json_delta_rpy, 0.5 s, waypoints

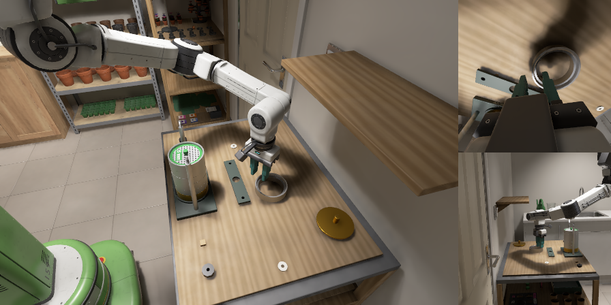R 777 -190 68, 0 0 -100, 45 -89 0, 32. Base. Camera 467 -651 658, 30 68 -67, 91 -42 -2

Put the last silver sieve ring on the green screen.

{"arm": {"position": {"x": 0.3, "y": -0.5, "z": -32.9}, "rotation": {"roll": 0.0, "pitch": -0.1, "yaw": 0.0}}}
